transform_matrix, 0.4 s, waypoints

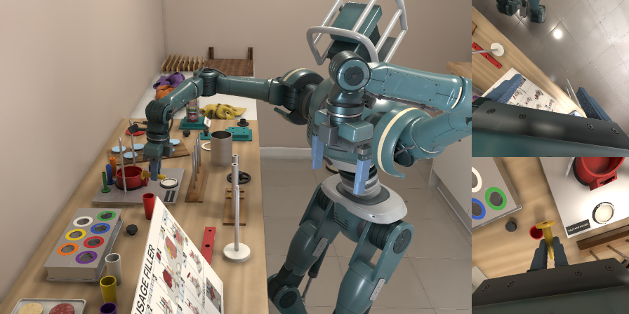R 534 -293 138, 9 -8 -99, -67 -75 0, 13. L 400 338 389, 0 0 -100, 0 100 0, 110. Base. Camera 1008 939 826, -48 -77 -43, -85 52 1
right matrix: 0.741 -0.666 0.085 0.534 -0.661 -0.746 -0.082 -0.293 0.118 0.005 -0.993 0.138; gripper: 0.013
left matrix: -1.000 0.000 0.000 0.400 0.000 1.000 -0.001 0.338 0.000 -0.001 -1.000 0.389; gripper: 0.110
base: 0.000 0.000 0.000

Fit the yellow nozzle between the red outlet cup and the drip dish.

right matrix: 0.822 -0.567 0.047 0.482 -0.565 -0.824 -0.041 -0.424 0.062 0.007 -0.998 0.124; gripper: 0.000
left matrix: -1.000 0.000 -0.001 0.400 0.000 1.000 -0.001 0.338 0.001 -0.001 -1.000 0.389
